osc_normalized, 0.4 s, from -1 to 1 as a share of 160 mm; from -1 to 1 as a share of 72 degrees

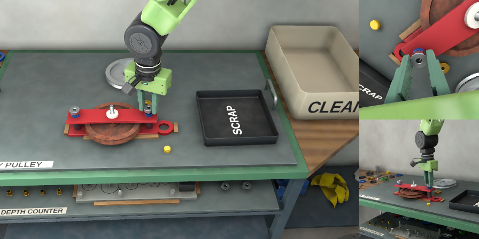R 874 54 84, 0 0 -100, 100 2 0, 26. Camera 567 758 775, 21 -70 -68, -94 -33 4

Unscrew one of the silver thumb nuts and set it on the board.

[0.003, -0.001, 0.002, 0.000, 0.000, 0.495, 1.00]
